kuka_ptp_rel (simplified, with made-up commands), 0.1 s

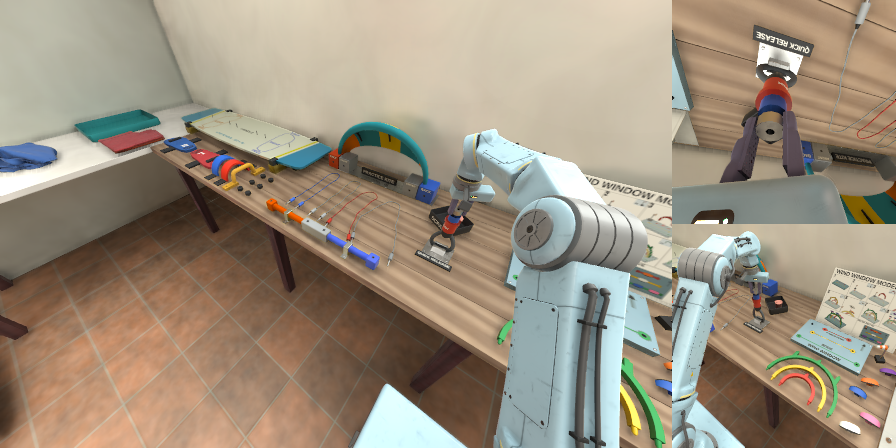R joints -19 45 11 58 -36 93 -27, 638 265 1016, 0 0 -100, -47 88 0, 27. Torso joints 467. Base. Camera 6 235 1459, 58 44 -69, 60 -80 0

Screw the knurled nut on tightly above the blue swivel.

PTP_REL {A1 -1.18, A2 0.50, A3 -2.65, A4 -1.18, A5 1.63, A6 0.67, A7 10.75}
GRIP(0.0)
